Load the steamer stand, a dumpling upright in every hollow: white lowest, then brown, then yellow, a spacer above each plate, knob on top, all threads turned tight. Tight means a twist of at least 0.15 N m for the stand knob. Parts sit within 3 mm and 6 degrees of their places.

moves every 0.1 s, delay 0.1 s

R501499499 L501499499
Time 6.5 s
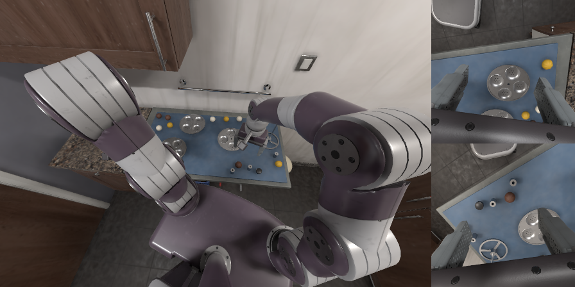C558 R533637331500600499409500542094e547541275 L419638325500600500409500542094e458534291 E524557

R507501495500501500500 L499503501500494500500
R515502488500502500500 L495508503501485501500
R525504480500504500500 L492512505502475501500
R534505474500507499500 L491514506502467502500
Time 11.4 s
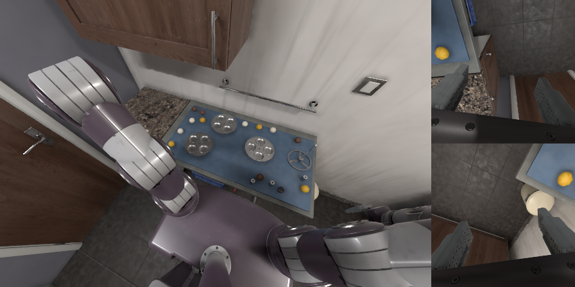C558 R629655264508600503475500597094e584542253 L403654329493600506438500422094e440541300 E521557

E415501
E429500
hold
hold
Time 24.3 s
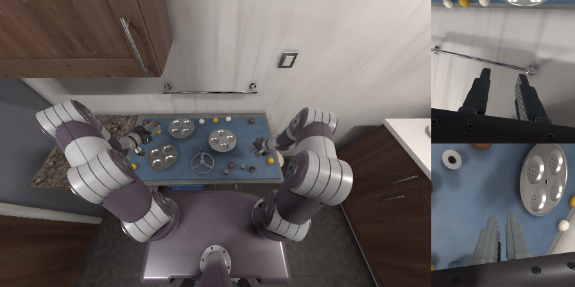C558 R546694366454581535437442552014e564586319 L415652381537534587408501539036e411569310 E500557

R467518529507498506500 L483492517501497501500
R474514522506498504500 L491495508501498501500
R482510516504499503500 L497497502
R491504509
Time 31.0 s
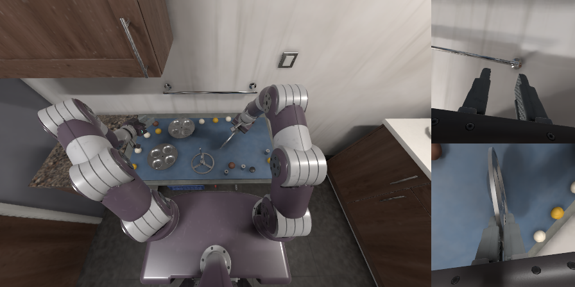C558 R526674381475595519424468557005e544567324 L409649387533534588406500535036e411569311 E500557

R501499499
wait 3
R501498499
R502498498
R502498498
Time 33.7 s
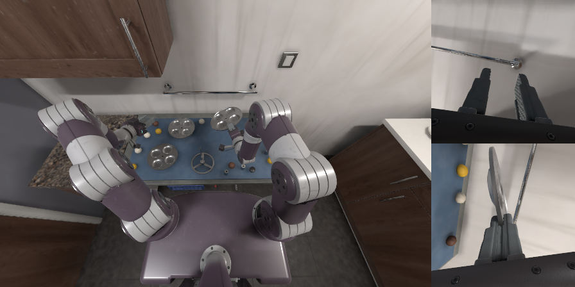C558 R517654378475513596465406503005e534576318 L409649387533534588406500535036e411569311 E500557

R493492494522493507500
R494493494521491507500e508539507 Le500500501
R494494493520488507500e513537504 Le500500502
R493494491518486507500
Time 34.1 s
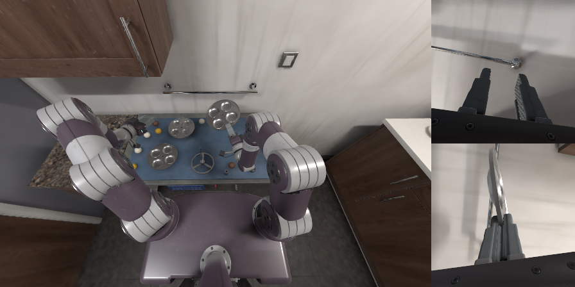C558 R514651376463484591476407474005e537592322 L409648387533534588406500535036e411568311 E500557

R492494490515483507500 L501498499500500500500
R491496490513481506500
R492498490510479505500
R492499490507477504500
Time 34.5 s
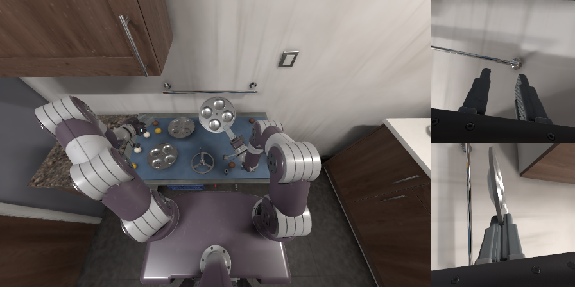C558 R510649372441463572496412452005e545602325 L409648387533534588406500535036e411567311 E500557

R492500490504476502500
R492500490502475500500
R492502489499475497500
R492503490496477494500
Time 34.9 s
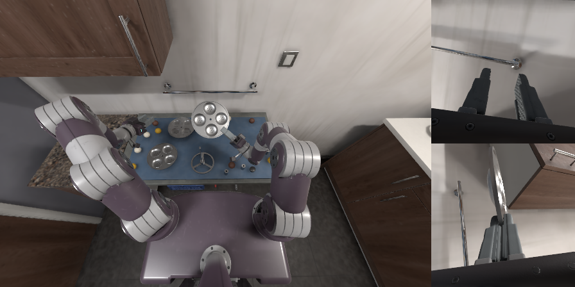C558 R506650367419461544516414452005e552606327 L408648387533534588406500535036e411567311 E500557

R492504490494478492500
R492505490494478490500
R492506490493479489500
R492506489491479489500
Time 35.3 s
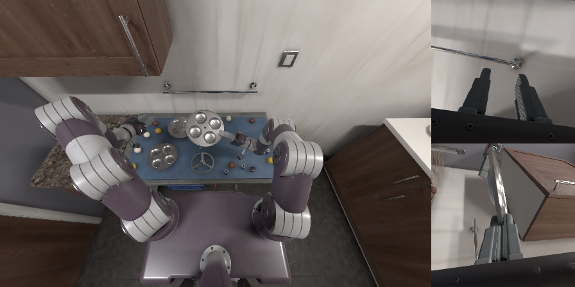C558 R502652363404477517517407467005e555602329 L408648387533534588406500535036e411567311 E500557

R493506488489479489500
R493506488488479489500
R493506489488481490500
R493506489488484491500
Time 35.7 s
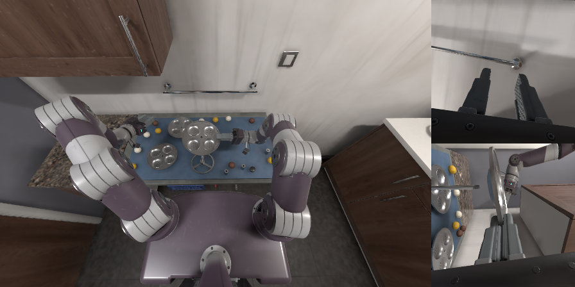C558 R498656358401494487508401489005e553599331 L408648387533534588406500535036e411567311 E500557

R494505489491488493500
R495504490494491495500
R498502495497495498500
R500500498
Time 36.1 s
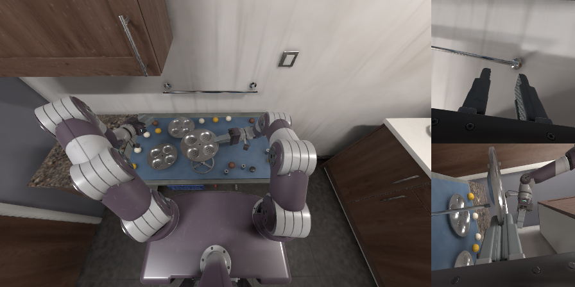C558 R496658354404500473500400500005e551600333 L409648387533534588406500535036e411567311 E500557

hold
hold
R500502500
R500505502
R500505501
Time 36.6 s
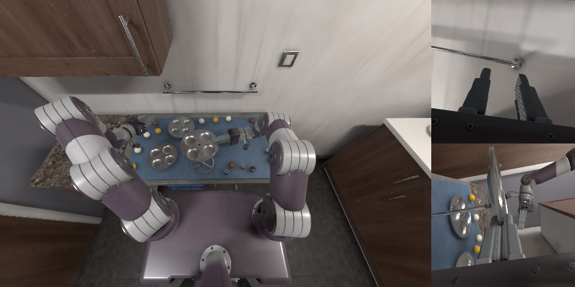C558 R496659355404500473500400500005e551601334 L408648387533534588406500535036e411567311 E500557

R500505500
R501505499
R501504498
R501505498
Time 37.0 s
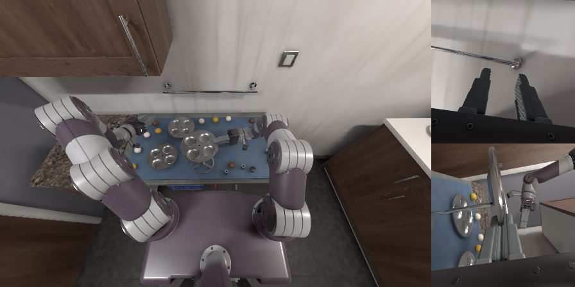C558 R496662355404500473500400500005e551604334 L408648387533534588406500535036e411567311 E500557

R501506498
hold
L501499499
R500500500
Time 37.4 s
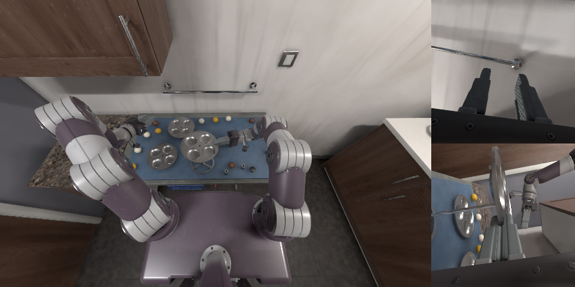C558 R496663355404499473501400500005e550605334 L408648387533534588406500535036e411567311 E500557

hold
R500499500
R500493500
R501487499
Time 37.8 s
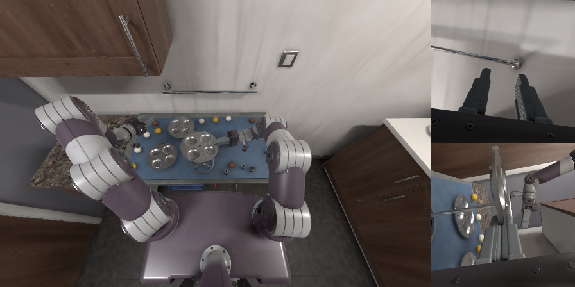C558 R496663355404499473500400500005e550604334 L409648387533534588406500535036e411567311 E500557

R502484497
R503486495
R503491496
hold
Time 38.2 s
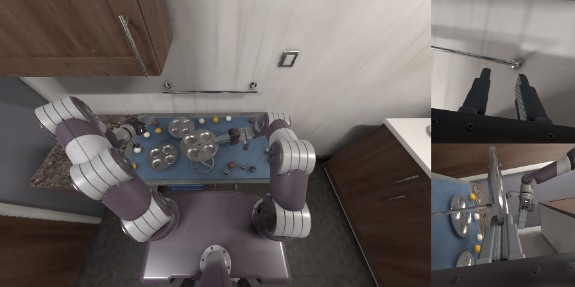C558 R496658354404500474500400500005e551599333 L409648387533534588406500535036e411567311 E500557

hold
hold
R501499499
R501500499
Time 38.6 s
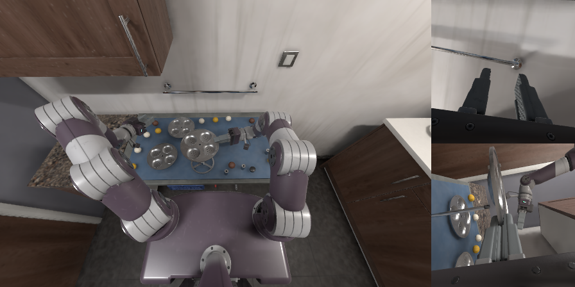C558 R496657354404500473500400500005e551599333 L409648387533534588406500535036e411567311 E500557

R500503500
R498507502
R498508501
R500507499
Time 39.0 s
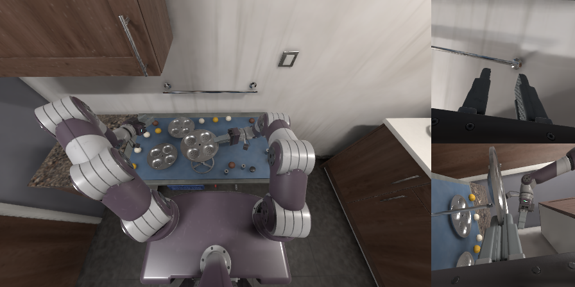C558 R496660355404500473500400500005e551602334 L409648387533534588406500535036e411567311 E500557

R501504499
R501502499
hold
R500500499500500500500
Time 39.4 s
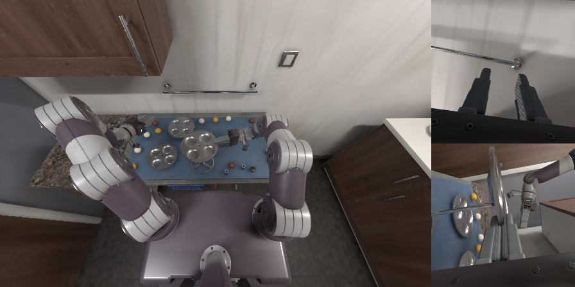C558 R496662355404500473500400500005e550604334 L409648387533534588406500535036e411567311 E500557

R500500499
R501500498
hold
R502499499
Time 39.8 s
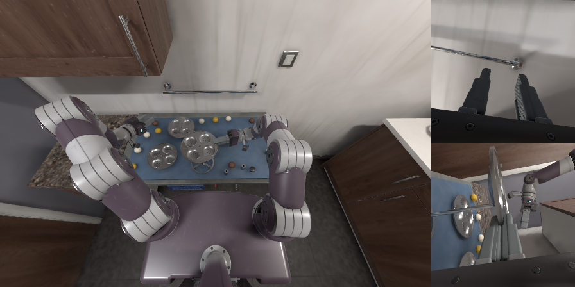C558 R496662355404500473500400500005e551604334 L409648387533534588406500535036e411567311 E500557

hold
R502498500
R501498501
R499499501
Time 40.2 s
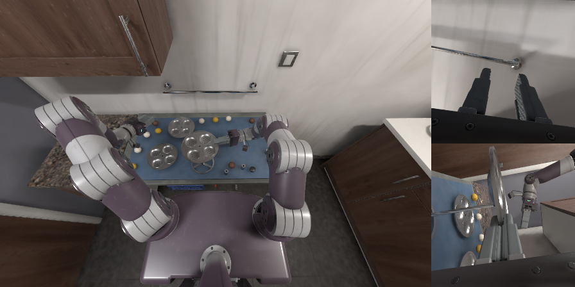C558 R496662355404500473500400500005e551604334 L409648387533534588406500535036e411567311 E500557

R498499499
R498499498
R499499497
R501499496
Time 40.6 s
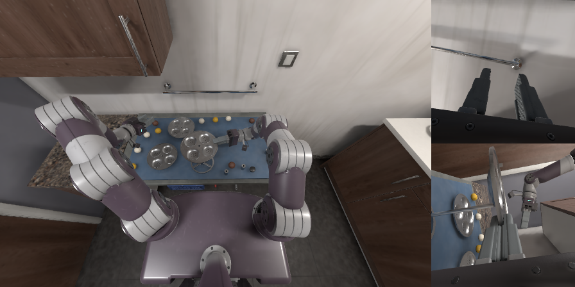C558 R495662355404500473500400500005e550604334 L409648387533534588406500535036e411567311 E500557

hold
R503499497
R504499497
R504498499
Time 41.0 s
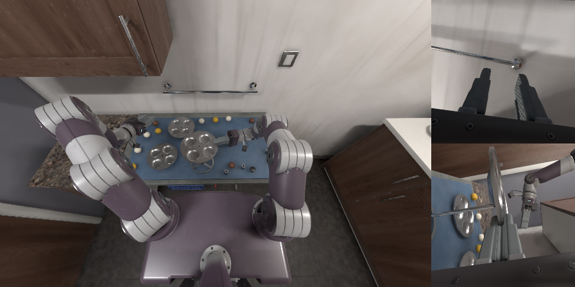C558 R496662354404500473500400500005e551603334 L409648387533534588406500535036e411567311 E500557

R503498500
R502499501
R501499502
hold
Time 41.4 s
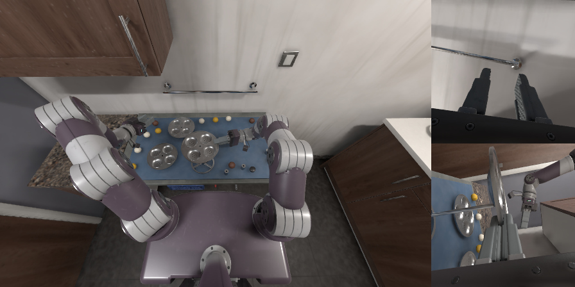C558 R496662355404500473500400500005e551604334 L409648387533534588406500535036e411567311 E500557

R500499501
R499499501
R498499500
hold
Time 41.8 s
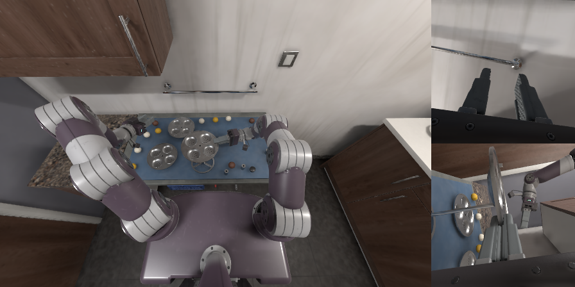C558 R496662356404500473500400500005e550604335 L409648387533534588406500535036e411567311 E500557

R500499497
R502500496
R502502497
R501503498
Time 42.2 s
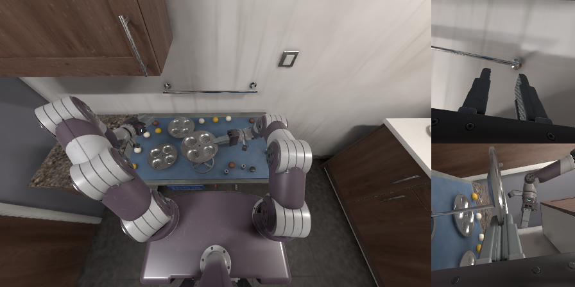C558 R496663355404500473500400500005e551605334 L409648387533534588406500535036e411567311 E500557

hold
hold
hold
R501507498
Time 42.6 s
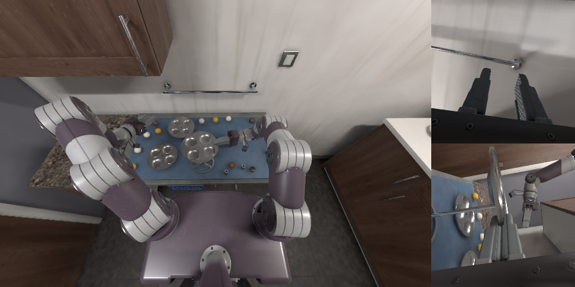C558 R496664355404500473500400500005e551605334 L409648387533534588406500535036e411567311 E500557

R501516498500499499500
R500525499501500498500
R500531499501500497500
R501535499501500497500
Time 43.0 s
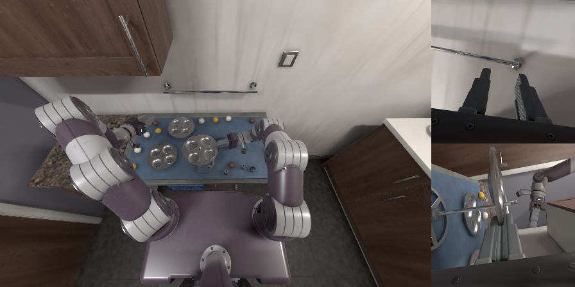C558 R496676355404504472496400499005e551614335 L409648387533534588406500535036e411567311 E500557

R501539499501500497500
R500540499
R500538499500501499500
R501532498
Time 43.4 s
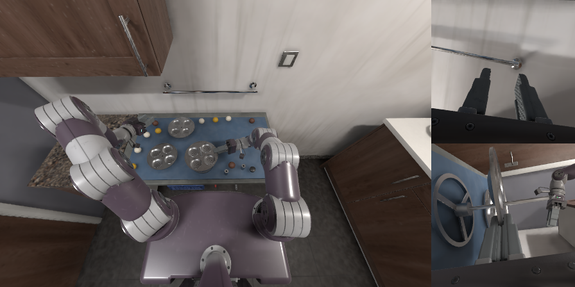C558 R495694355404506472494400499005e550630335 L409648387533534588406500535036e411567311 E500557

R501526498
R500519499
R500512499
R501505499
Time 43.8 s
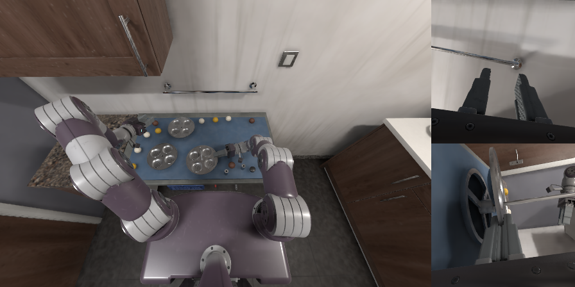C558 R495701355404507473493400499005e550640333 L409648387533534588406500535036e411567311 E500557

R501501499501500500511
hold
R501499499500500500500
hold
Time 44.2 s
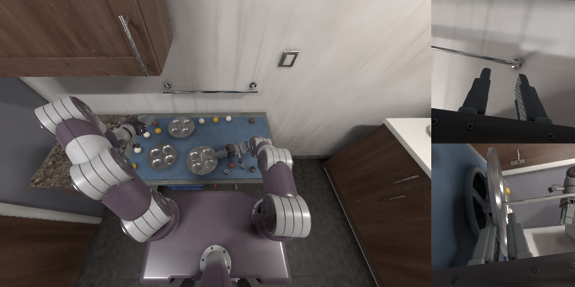C558 R496702355404507473493400498016e550640333 L409648387533534588406500535036e411567311 E500557

hold
hold
R512498502 L494505497501496504503
R525495507500501500500 L487512495502492509505
R532485515500503500500 L483515494503488514500
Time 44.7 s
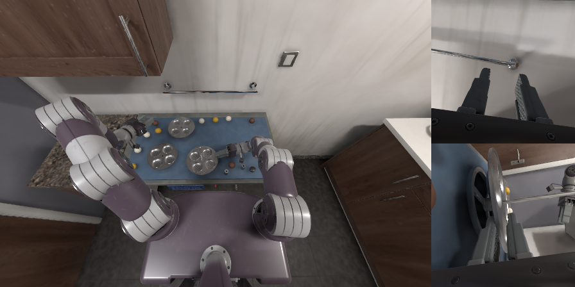C558 R501701357404507474493400498016e554640333 L406651386525534590405494529041e411569311 E500557

R535475522500506500500 L481516493504485518504
R531463528500509500500 L480516492503483522500
R524455532500511500500 L479517492500482524504
R519450534500513501500 L479517491492483523500
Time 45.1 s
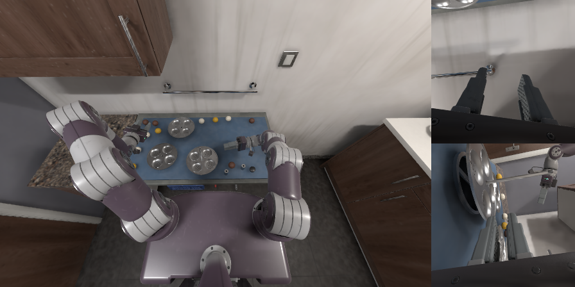C558 R514686369401508486492400499016e562628335 L396658384493533594407463506049e413573313 E500557

R517449532500514501500 L481517490484484520504
R521448527500514500500e512457494 L483517489479486515500e514495504
R528449517500514500500 L484518489476489509505
R536456499501515501500 L486519488474491502500
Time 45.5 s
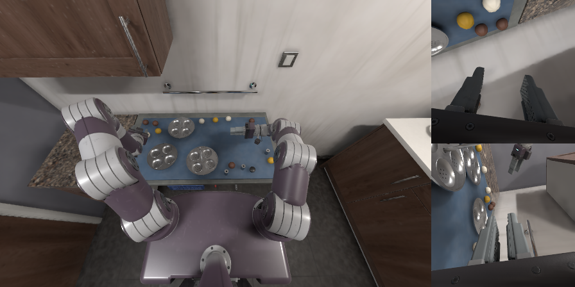C558 R523665381401508508492400501016e568608333 L388668379466554577417444503058e420571315 E500557

R541466481501514501500 L487520488473492495500
R543474469500513500500 L488519488475494489500
R543480463500512500500 L490519488476495485500
R539483462500510501500 L488520487477495484500
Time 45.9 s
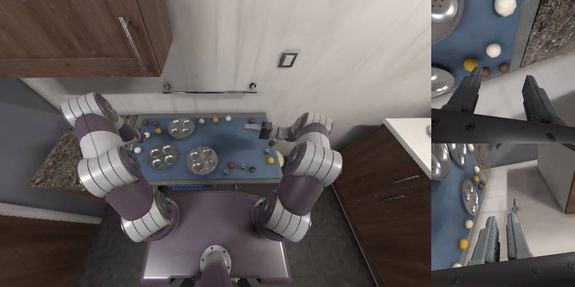C558 R542653370405508530493400502016e579590321 L382677375470582548410459514058e419569317 E500557

R535486466500507501500 L486521487478495484500
R527489474500505500500 L485521487486495481500
R518492480500503500500 L487520490496495479500
R509495487 L488518494507496482500
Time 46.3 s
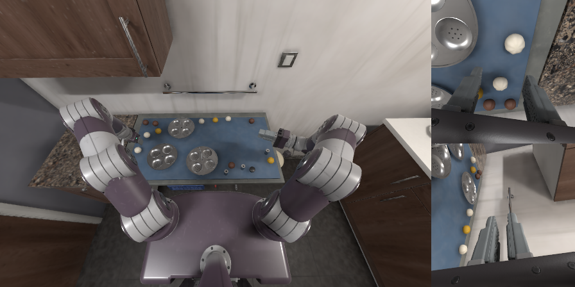C558 R554648359409507540493400503016e587583310 L377686370493596528401489513058e409578318 E500557

R504498495 L486517495516496488500
L484516495517496494500
L484514495513496498500
R500500499 L491509496507497500500
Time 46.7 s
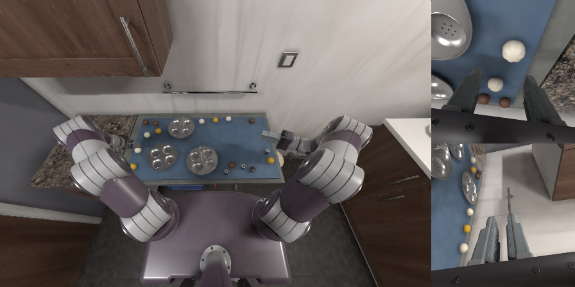C558 R556647358408507539494400503016e588583310 L370693369503588548400500507058e401589312 E500557

L497503497
hold
hold
hold
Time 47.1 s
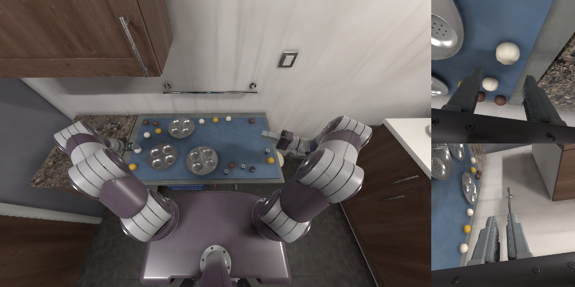C558 R556647358408507539494400503016e588583310 L369694369502587550400499505058e400590311 E500557

hold
L500505501500500499497
L499512503500500499496
L499518506
L499521508501499500497
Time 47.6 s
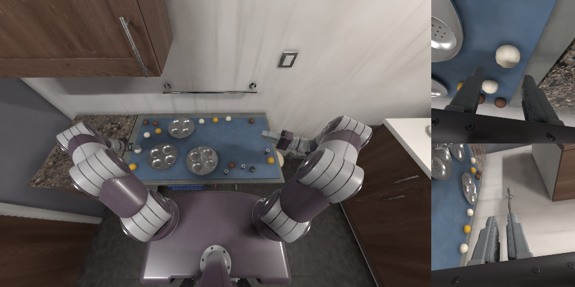C558 R556647358408507539494400503016e588583310 L369698370503587549400500505054e399595313 E500557

L499520508
L500517507500500500497
Re500500499 L500513505e497513507
L500508503501500500497
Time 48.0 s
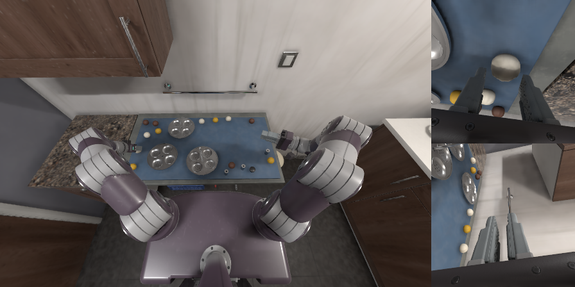C558 R556647358408507539494400503016e588583310 L369707373503587550400501505048e398603315 E500557

L500504501
hold
hold
hold
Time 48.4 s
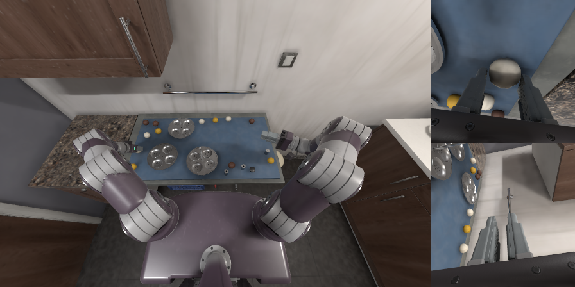C558 R556648358408507539494400503016e587583310 L368709374503586550400501505045e398605316 E500557

hold
L501499499500500500497
L501499499500500500496
hold
L500499499500500500497
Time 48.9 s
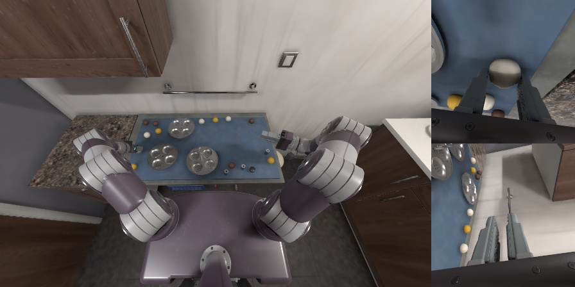C558 R556648358408507539494400503016e588583310 L369709374503586550400501505042e398605316 E500557

hold
hold
hold
L501499499500500500497
L501499499500500500496
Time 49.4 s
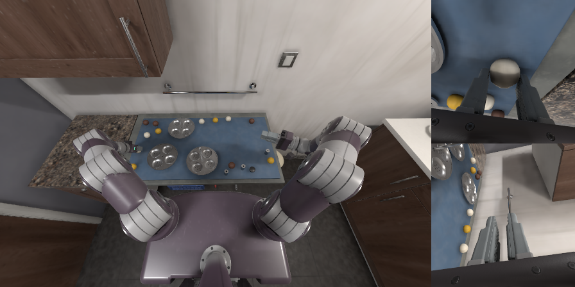C558 R556648358408507539494400503016e588583310 L368709374503586550400501505038e398605316 E500557

L500499499500500500509
L500499499500500500497
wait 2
L501499499500500500496
L501499499500500500509
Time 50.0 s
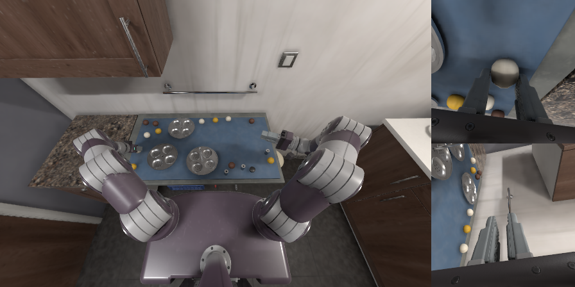C558 R556648358408507539494400503016e588583310 L368709374503587550400501505036e398605316 E500557

L501499499500500500497
L500499499500500500496
L500499499500500500509
L501493499500500501497
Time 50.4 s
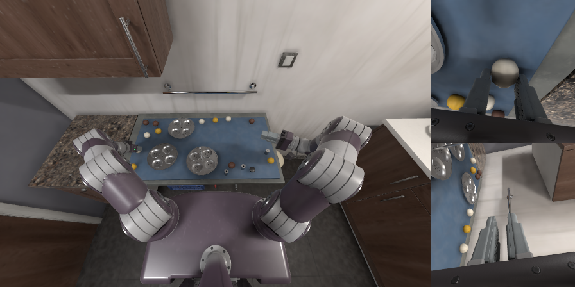C558 R556648358408507539494400503016e587583310 L368709374503587550400501505034e398605316 E500557

L502482499500501501500
L511473497499505501496
L528469494498510501509
L544473491496515501509
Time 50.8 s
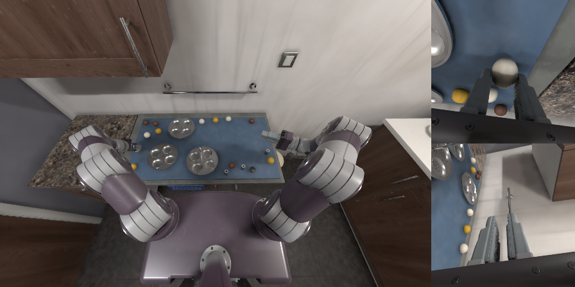C558 R556648358408507539494400503016e588583310 L372701374504587549401499510033e401594315 E500557

L557482489495520502500
L563490488495524501500
L565493488496526500500
L566494487496528500500
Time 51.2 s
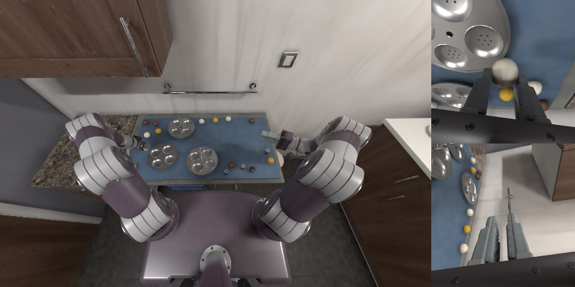C558 R555648358408507539494400503016e587583310 L396694369516590540408498540034e412583317 E500557

L565494487497530499500
L565494487499530498500
L566493486500530497500
L565493486501528496500
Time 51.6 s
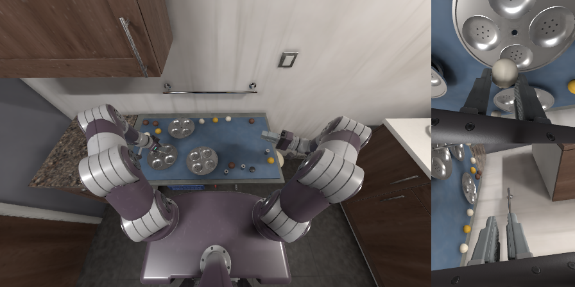C558 R555648358408507539494400503016e587583310 L425692364531591527434500575034e425578319 E500557

L565493486501527495500
L562493488502524495500
L557493488502520495500
L549494490502515496500
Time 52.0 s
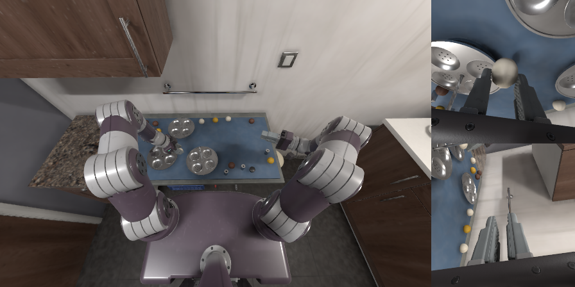C558 R555648358408507539494400503016e587583310 L452689359543589515466501594034e437576320 E500557

L537495492502510497500
L524497494501506497500
L511498497
hold
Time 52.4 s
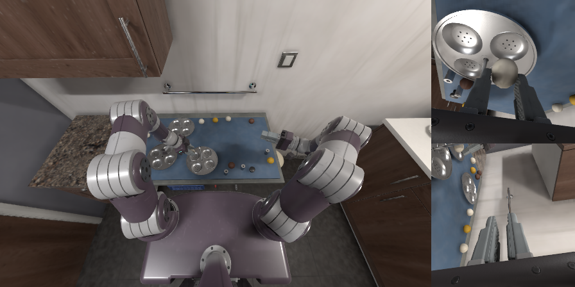C558 R555648358408507539494400503016e587583310 L466688357548587510479500598034e443576320 E500557

hold
hold
hold
hold
L498499499
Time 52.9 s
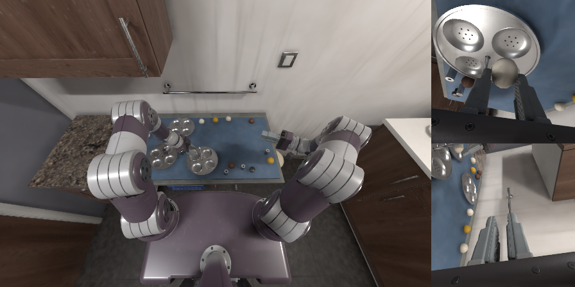C558 R555648358408507539494400503016e587583310 L467687357549587510479500598034e443576320 E500557

hold
hold
hold
L500505500
